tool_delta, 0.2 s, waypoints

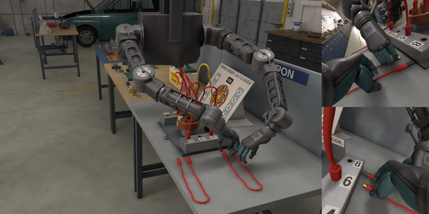R 309 660 1076, -3 99 17, 99 0 17, 26, tips 15 26 125, 21 67 125, 4 68 125, -12 68 122. L 385 659 1011, -3 99 12, 95 -1 30, 28, tips 15 -25 124, 21 -68 125, 4 -69 125, -12 -68 122. Base. Camera 1500, 1 39 92, 100 -2 0

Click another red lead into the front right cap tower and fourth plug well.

R500500500500500500499t500500499i500501500m500500500r500500501 L500500500t500501500m500499500 B500500500
